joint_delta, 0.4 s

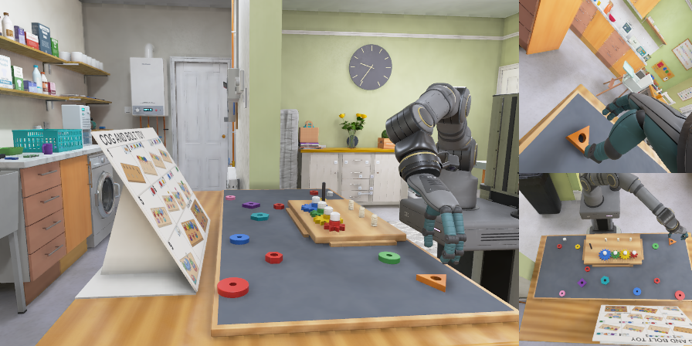R joints -49 52 -5 54 37 48 -55, 425 502 74, 0 3 -100, 11 99 3, 56, tips 12 5 104, 18 74 105, 3 73 105. Torso joints 534. Base. Camera 753 986 265, -10 -98 -14, -100 10 1

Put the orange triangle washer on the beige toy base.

R494510499497489506494499t500500500i500500500
